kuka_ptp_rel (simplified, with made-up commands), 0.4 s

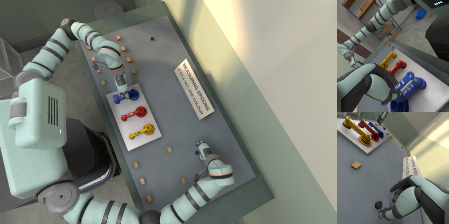R joints 100 67 -57 60 -92 98 91, 693 -283 65, 0 0 -100, 26 97 0, 34, tips 13 11 106, 17 71 107, 4 46 95. L joints 92 69 -41 118 -96 87 136, 488 97 92, 0 0 -100, 0 100 0, 9, tips 12 -29 105, 17 -50 105, 3 -51 105. Torso joints 51. Base. Camera 478 -265 898, 19 24 -95, 90 -42 8

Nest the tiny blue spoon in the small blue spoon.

R: GRIP(59.6)
R: SET_thumb({thumb_x -0.1, thumb_y -9.6, thumb_z -2.0})
R: SET_index({index_x -1.6, index_y 8.0, index_z -1.8})
R: SET_middle({middle_x 1.0, middle_y -2.1, middle_z -18.5})
L: GRIP(0.0)
